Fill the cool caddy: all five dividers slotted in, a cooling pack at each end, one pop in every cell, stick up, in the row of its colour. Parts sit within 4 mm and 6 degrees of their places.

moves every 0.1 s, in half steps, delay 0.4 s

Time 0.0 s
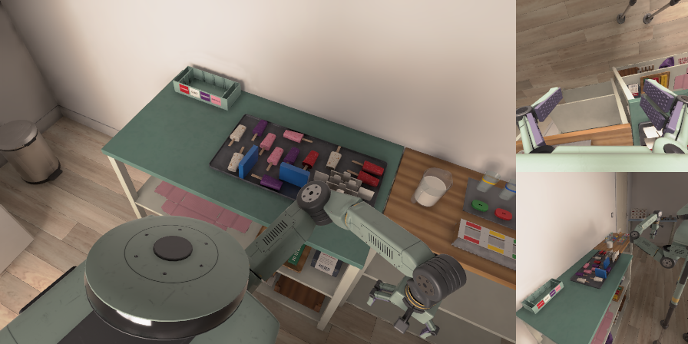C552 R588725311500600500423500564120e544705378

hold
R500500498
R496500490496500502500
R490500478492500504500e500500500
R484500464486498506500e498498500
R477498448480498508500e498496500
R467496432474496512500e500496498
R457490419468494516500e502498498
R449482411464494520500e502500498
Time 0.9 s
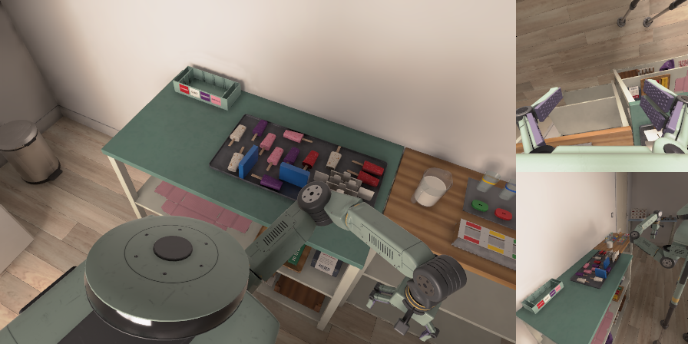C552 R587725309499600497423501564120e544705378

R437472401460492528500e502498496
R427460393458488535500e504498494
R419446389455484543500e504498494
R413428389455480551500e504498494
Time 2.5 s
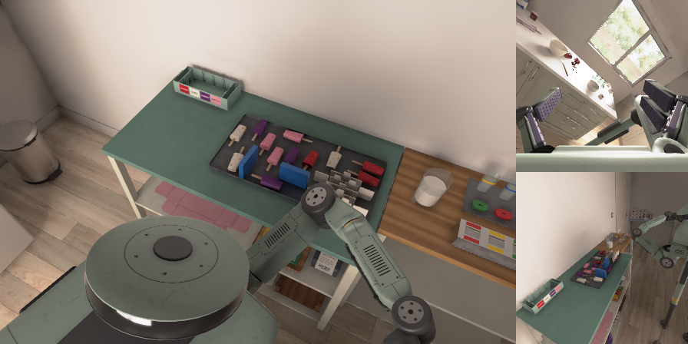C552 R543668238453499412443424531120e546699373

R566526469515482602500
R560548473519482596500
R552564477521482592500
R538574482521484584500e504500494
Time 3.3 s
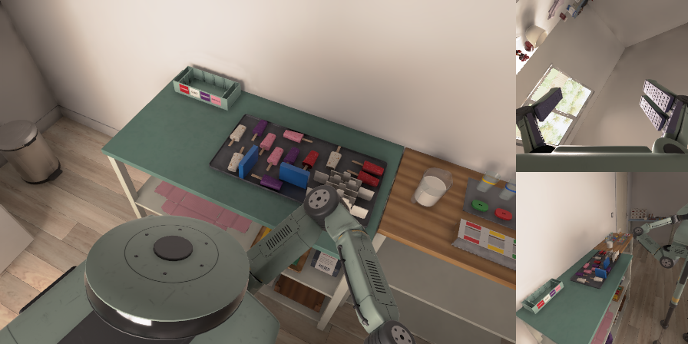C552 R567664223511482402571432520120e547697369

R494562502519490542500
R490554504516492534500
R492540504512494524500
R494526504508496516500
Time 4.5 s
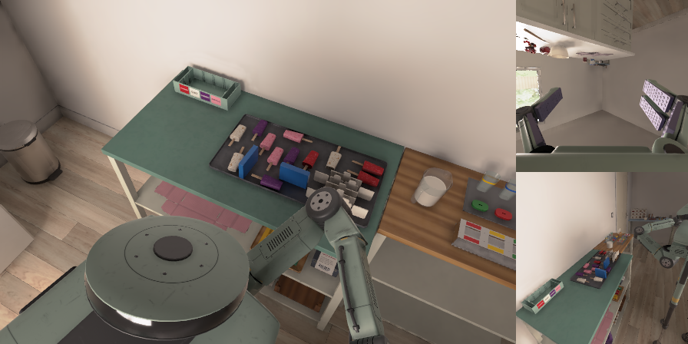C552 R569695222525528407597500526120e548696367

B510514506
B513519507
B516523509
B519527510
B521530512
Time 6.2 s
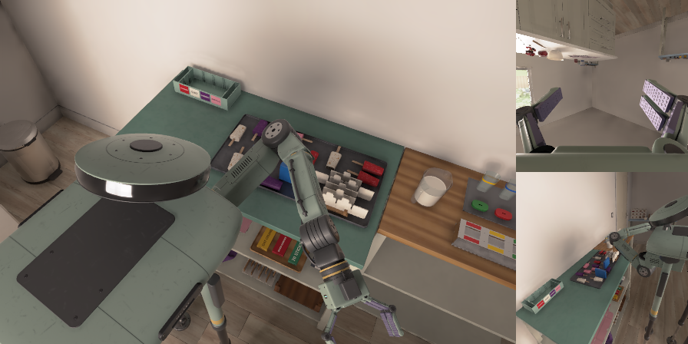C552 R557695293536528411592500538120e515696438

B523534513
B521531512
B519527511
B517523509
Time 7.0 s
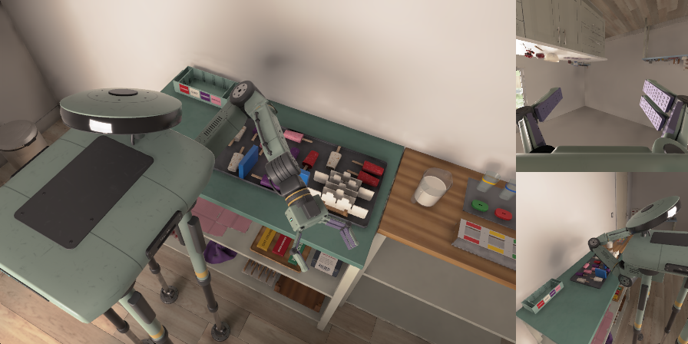C552 R544695336543528414589500545120e494696474

hold
hold
hold
hold
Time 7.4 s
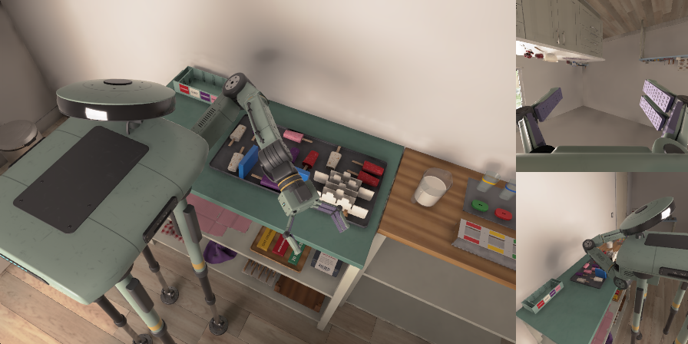C552 R541695346545527415588500547120e488696483

R504506510504498502460e508518504
R510514526510496506460e518538508
R517526550518494510460e518550512
R525538570528490516460e504534516
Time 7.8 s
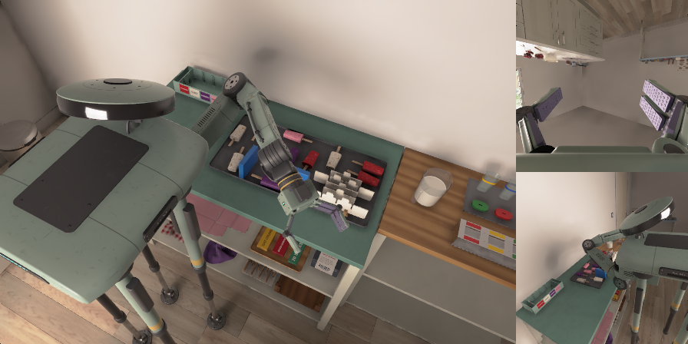C552 R541695346545528415588500547120e488696483

R531550590536486520460e484508520
R537554604540484524460e474488518
R541560615542482529460e474480514
R539560612540482528460e494498506
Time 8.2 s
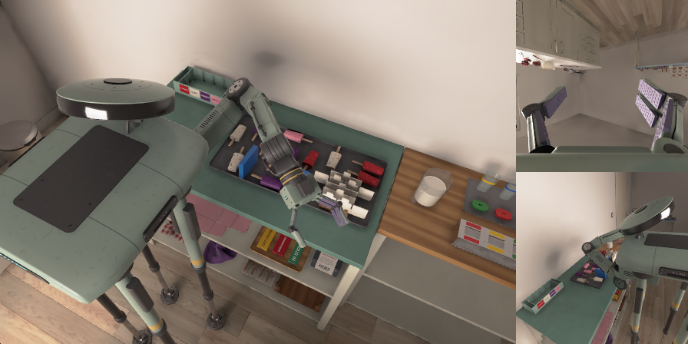C552 R544699353546538420586500550106e491703484

R539558614538480530460
R539558614536480530460
R539558616536478530462e508502492
R539556616536476530500e514504488
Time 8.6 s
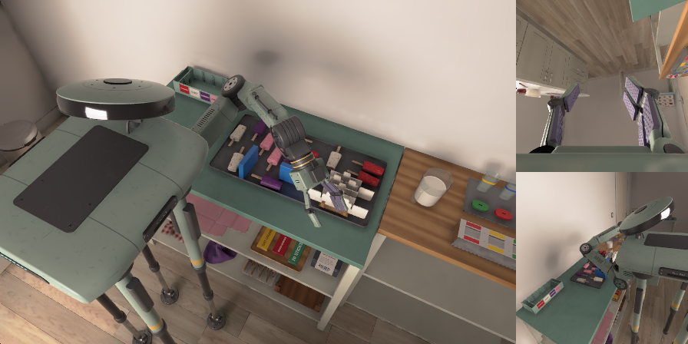C552 R551711376545566440580500560070e486703488

R541556615532476532500e510492486
R541554617530476532500e508484486
R539552618526474530500e510488486
R539552618524474528500e514494484
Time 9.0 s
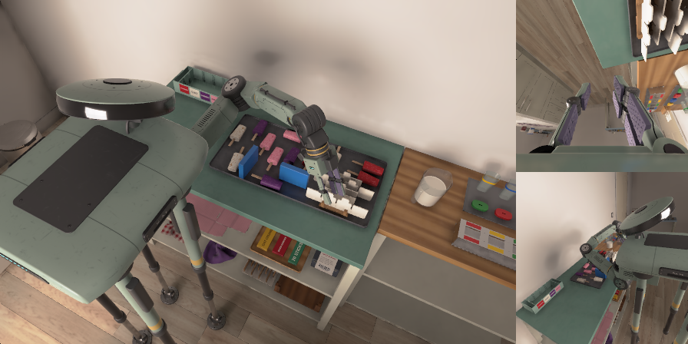C552 R559723400534587465570501571033e487704488

R537552610520476526500e520502482
R535552600518476524500e522508482
R527550574514482518500e520514486
R517548546508490510500e514516494
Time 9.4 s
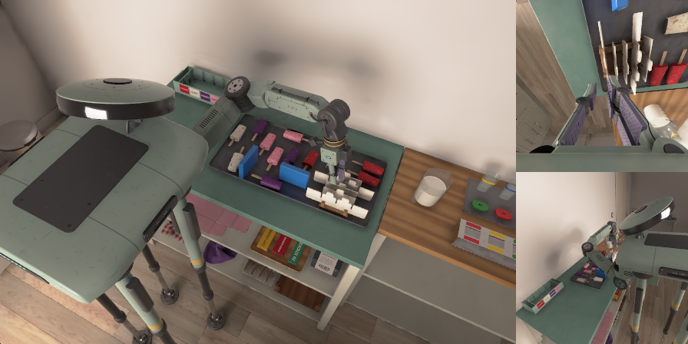C552 R568736428514598490555501584018e490703485

R508538522504494504500
R502524506
R502510500
hold
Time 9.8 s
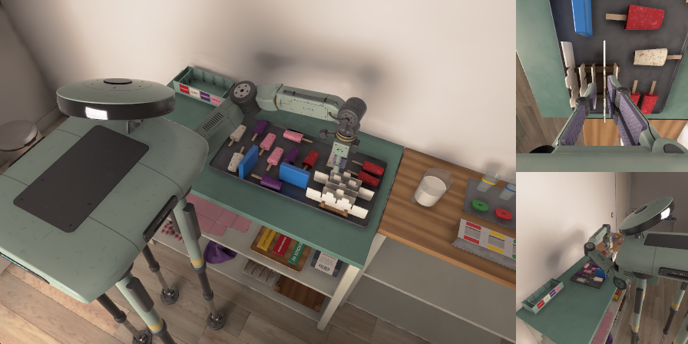C552 R573745444501600499544501590018e493705483

R500500500
hold
R500502498
R506506492
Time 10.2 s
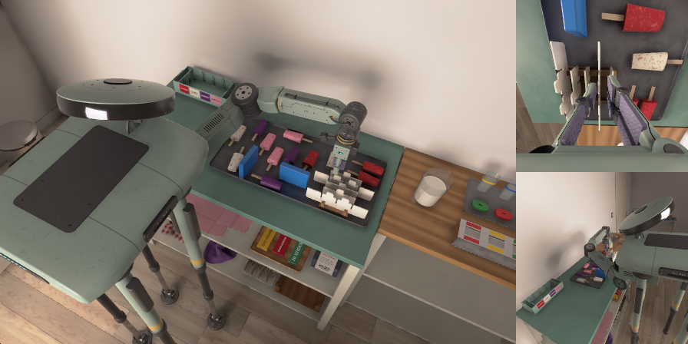C552 R574750445500600500542500591018e494707483

R512514488500502500496
R510526488
R506536494
R502530498
R502520500500500498500
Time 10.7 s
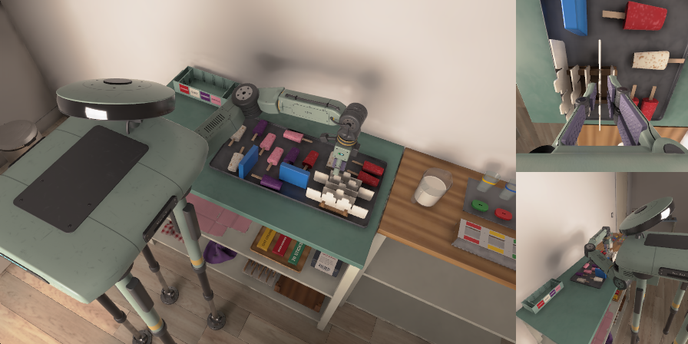C552 R575751444500600500543500590018e495708482

hold
R500502500
hold
R500500500500500500486
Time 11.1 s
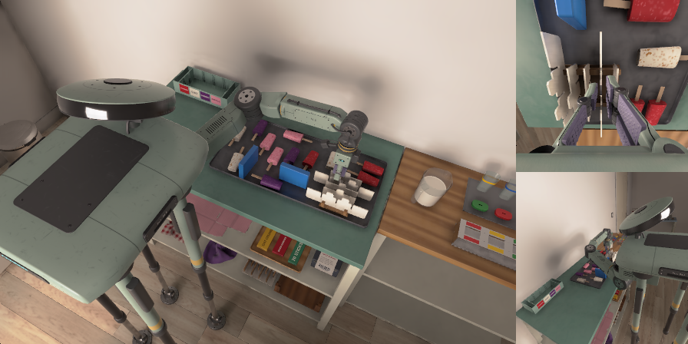C552 R576757443500600500543500590014e496711482

hold
hold
hold
hold
hold
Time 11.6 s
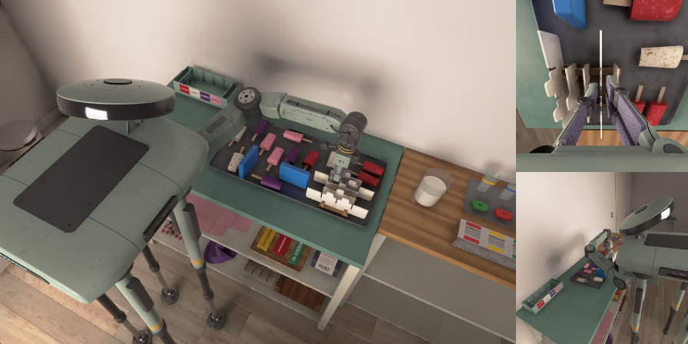C552 R576758443501600500543500590014e496711483

hold
hold
R500486500
R500466500e498478492
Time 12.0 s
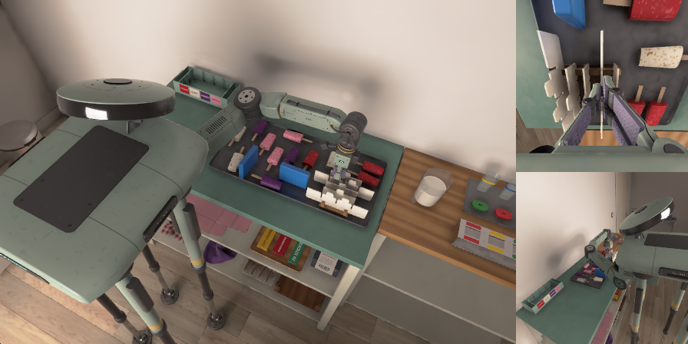C552 R576758443500600500543500590002e496711483

R496436504e496464488
R490414510e492456488
R470414532e472460510
R445426557e448466533
R427456579e427480555
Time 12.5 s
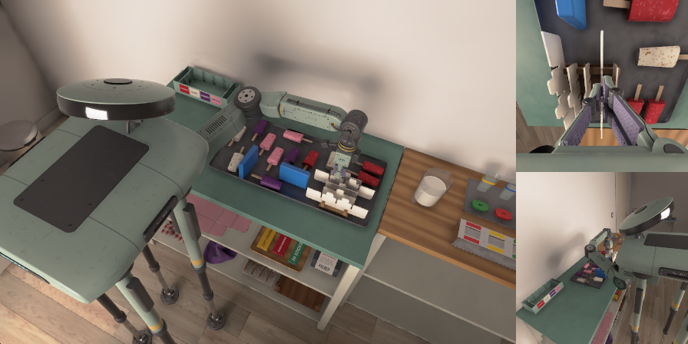C552 R576754443500600500543500590002e496709482

R419480589e417494563
R417494591e413502561
R415498593e407506557
R415498589e409506549
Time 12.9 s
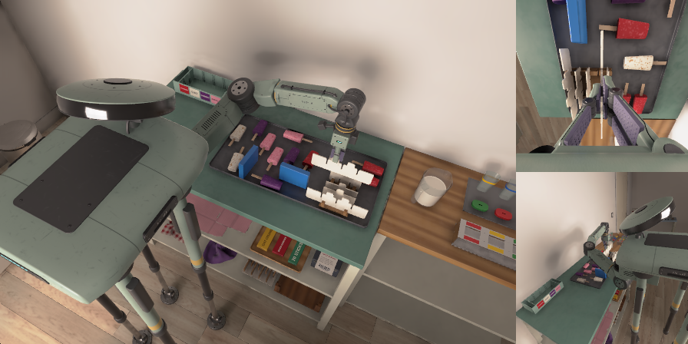C552 R570737450501600500543499590002e489701485

R415498591e407510545
R413498593e408514539
R415500591e412516531
R415500593e410512523
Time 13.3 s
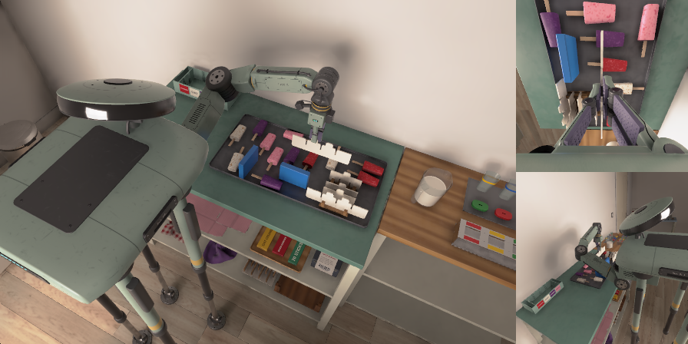C552 R552734469501600500543499590002e470701498

R415498593e402490509
R415496591e406488503
R415496591e416500503
R415498593e424512503
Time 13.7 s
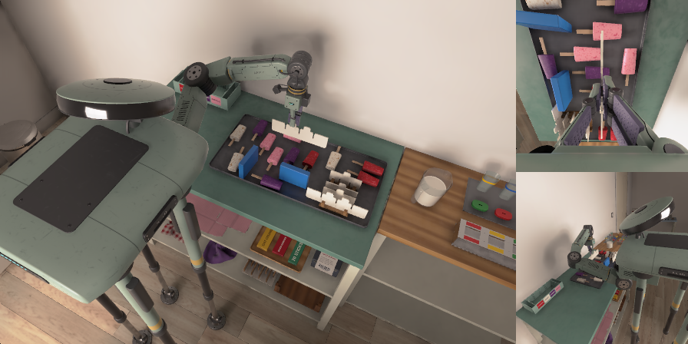C552 R534734488501600500543500590002e450703506

R413500593500502502500e424498493
R415498591e428486485
R417496591e438492485
R417496591e448506491
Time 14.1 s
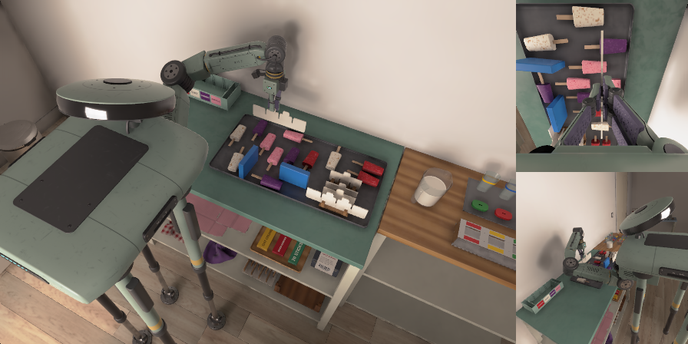C552 R513733510501600500543500590002e426704508

R415498593e454512493
R415498591e462510494
R417498589e470508494
R415498591e474498490
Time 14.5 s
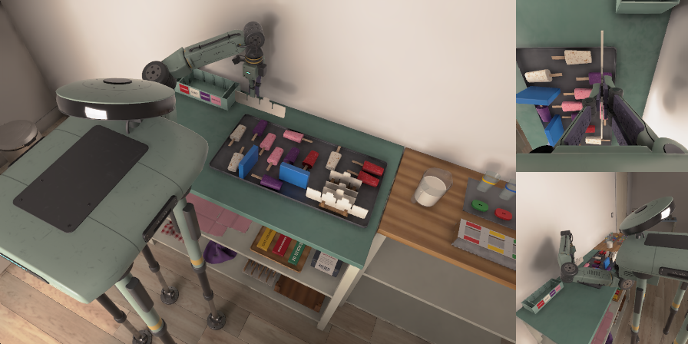C552 R497733527500600499544500590002e415703506

R415498593e482482486
R417496591e492486490
R415496593e504494498
R415498593e516502506
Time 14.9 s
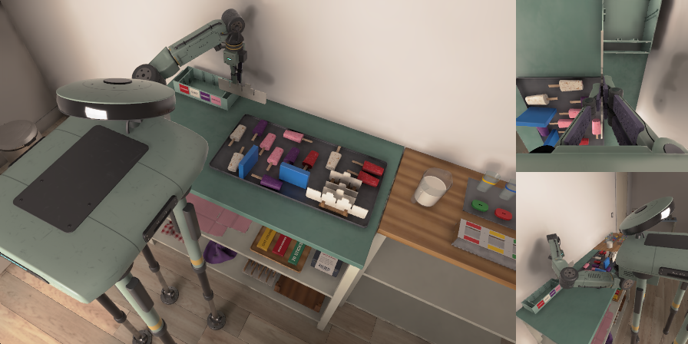C552 R476732549500600499544501590002e405705504

R419500591e530502510
R427512583e536506512
R437526571
R463540544
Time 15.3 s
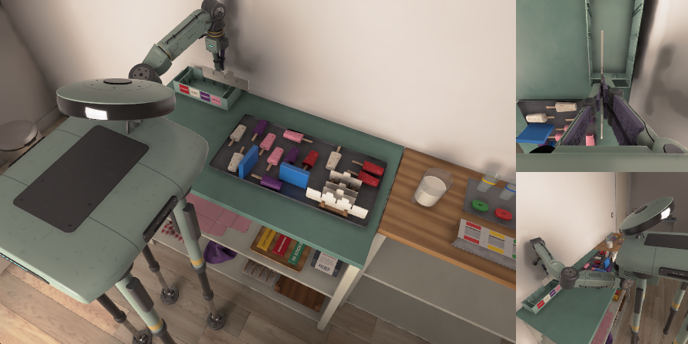C552 R457732569500600499544501590002e406703503

R486548520
R498538506
R500524500
R504510500
